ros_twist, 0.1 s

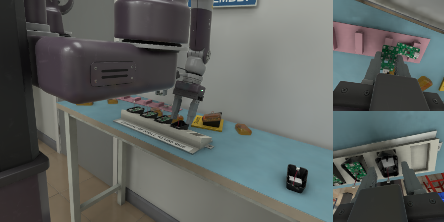R 361 -77 63, -28 0 -96, 0 -100 0, 53. L 575 193 76, 1 0 -100, 14 -99 0, 31. Base. Camera -234 -454 302, 76 57 -30, 62 -78 8

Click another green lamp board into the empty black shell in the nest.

right_twist: {linear: {x: -0.006, y: -0.125, z: 0.122}, angular: {x: -0.01, y: -0.10, z: 0.09}}
right_gripper: {position: 0.064}
left_twist: {linear: {x: -0.089, y: -0.123, z: 0.085}, angular: {x: -0.01, y: -0.03, z: -0.08}}
left_gripper: {position: 0.024}
cmd_vel: {linear: {x: 0.000, y: 0.000}, angular: {z: 0.00}}
